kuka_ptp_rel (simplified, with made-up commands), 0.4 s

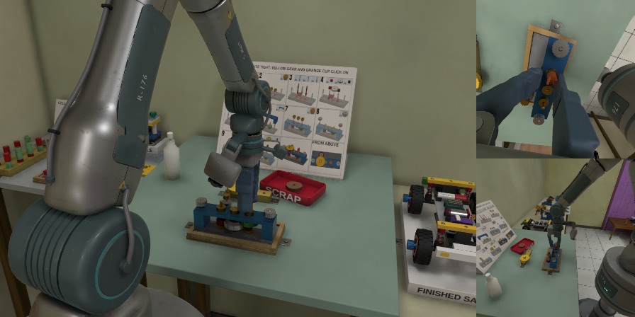R joints 31 24 118 -1 40 -99, 418 -235 95, -5 2 -100, -93 37 5, 25. Torso joints 317. Base. Camera -412 -162 579, 91 -6 -40, -7 -100 0

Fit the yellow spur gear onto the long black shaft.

PTP_REL {A1 0.07, A2 -2.81, A3 -0.53, A4 0.05, A5 3.33, A6 -0.14}
